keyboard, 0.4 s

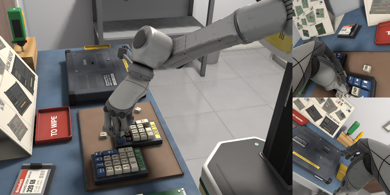R -5 311 1165, 0 100 0, -97 0 -23, 104, tips 9 -10 133, 25 112 135, 7 113 135, -11 113 131. L -57 515 646, -1 100 0, 56 0 83, 3, tips 17 -37 123, 19 -64 124, 7 -48 68, -11 -46 60. Camera 569, 1 54 84, 100 -2 0

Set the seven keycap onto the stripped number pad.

L> d15 q28 x3
